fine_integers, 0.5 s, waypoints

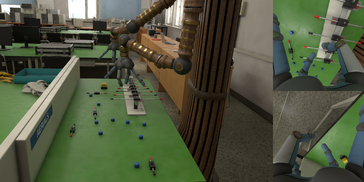R 604 -723 163, 0 0 -100, 0 100 0, 39, tips 0 -30 179, 145 0 157, 0 29 179, -145 0 159. L 450 23 165, 0 -1 -100, -44 -90 1, 37, tips 0 29 178, 145 0 158, 0 -29 178, -146 0 158. Base. Camera 339 1572 624, 1 -95 -31, -100 -3 4
60443,-72321,16312,-28,31400,-15,3929,0,-2956,17904,14550,1,15741,2,2932,17882,-14498,2,15858,44953,2268,16493,30506,-7048,-41,3742,0,2852,17842,14542,6,15809,39,-2851,17838,-14580,5,15776,0,0,0

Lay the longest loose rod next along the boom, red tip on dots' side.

60459,-72335,16295,-27,31397,-45,3874,0,-2983,17870,14579,1,15715,2,2928,17852,-14610,2,15781,54377,14018,13684,27270,-15560,-86,3790,0,2876,17796,14528,5,15825,-40,-2949,17848,-14584,5,15762,6,-7,3
